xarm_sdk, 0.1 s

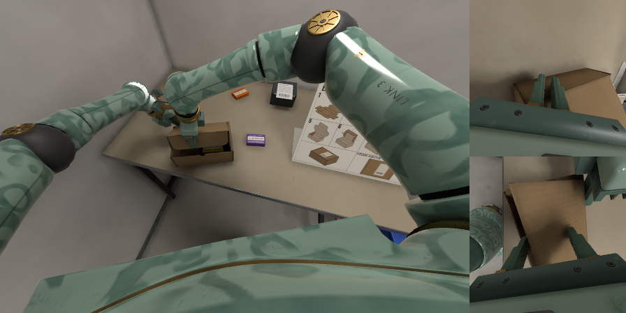R 516 74 909, 18 10 -98, 98 -5 18, 70. L 632 117 841, 8 -53 -84, -27 -82 50, 12. Base. Camera 136 -12 1350, 51 -9 -85, -17 -98 0
right.set_servo_cartesian([515.8, 74.2, 908.5, 169.7, -6.1, 88.4])
right.set_gripper_position(538)
left.set_servo_cartesian([631.9, 116.7, 841.2, 149.4, -12.1, -11.0])
left.set_gripper_position(94)
base.move(0.0, 0.0, 0.0)

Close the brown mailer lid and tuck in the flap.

right.set_servo_cartesian([509.6, 74.4, 895.1, 171.7, -6.4, 88.2])
right.set_gripper_position(525)
left.set_servo_cartesian([632.4, 116.8, 841.2, 149.4, -12.2, -11.0])
left.set_gripper_position(95)
